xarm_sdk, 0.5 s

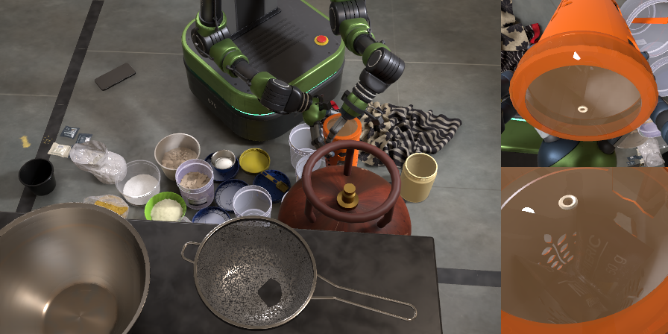R 524 -151 297, 83 10 -54, 15 -99 6, 93, tips 0 -55 145, 12 56 146, -12 55 147. L 524 -148 361, -23 -9 -97, 15 -99 5, 102, tips 0 59 145, 12 -60 147, -12 -60 147. Camera 1228 -1002 1708, -47 35 -81, 64 77 -4
right.set_servo_cartesian([524.4, -151.3, 296.9, 174.0, -56.9, 13.8])
right.set_gripper_position(629)
right.move_thumb(0.0, -55.2, 145.3)
right.move_index(11.5, 55.7, 146.5)
right.move_middle(-11.5, 54.7, 146.7)
left.set_servo_cartesian([523.6, -147.5, 361.5, 176.8, 13.8, 7.9])
left.set_gripper_position(689)
left.move_thumb(0.0, 59.2, 145.3)
left.move_index(11.5, -60.0, 146.9)
left.move_middle(-11.5, -60.3, 146.7)

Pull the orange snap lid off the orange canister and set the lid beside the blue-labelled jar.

right.set_servo_cartesian([523.0, -209.1, 303.9, 174.4, -56.9, 6.0])
right.set_gripper_position(529)
right.move_thumb(0.0, -26.3, 144.3)
right.move_index(11.5, 31.0, 146.4)
right.move_middle(-11.5, 33.0, 146.7)
left.set_servo_cartesian([542.8, -142.2, 377.5, 176.7, 14.4, 8.9])
left.set_gripper_position(590)
left.move_thumb(0.0, 31.0, 145.5)
left.move_index(11.5, -35.8, 147.9)
left.move_middle(-11.5, -36.1, 147.8)
